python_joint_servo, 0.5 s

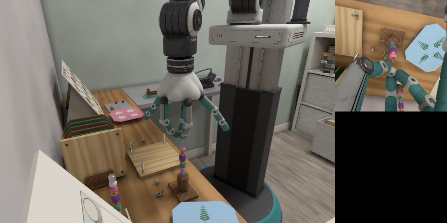R joints -14 54 81 0 45 -11, 664 149 195, 0 0 -100, 91 41 0, 12, tips 0 -13 146, 104 -34 136, 8 12 146, -8 11 146, -108 -35 134. Torso joints 864. Camera 1028 454 444, -67 -64 -38, -68 73 -2
arm.servo_j([-0.240, 0.940, 1.421, 0.005, 0.781, -0.184])
arm.gripper.move(0.012)
arm.move_thumb(0.000, -0.013, 0.146)
arm.move_index(0.104, -0.034, 0.136)
arm.move_middle(0.008, 0.012, 0.146)
arm.move_ring(-0.008, 0.011, 0.146)
arm.move_little(-0.108, -0.035, 0.134)
torso.move(0.864)

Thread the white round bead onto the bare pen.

arm.servo_j([-0.244, 0.954, 1.419, 0.005, 0.769, -0.180])
arm.gripper.move(0.000)
arm.move_thumb(0.000, -0.011, 0.145)
arm.move_middle(0.007, 0.009, 0.145)
arm.move_ring(-0.007, 0.009, 0.145)
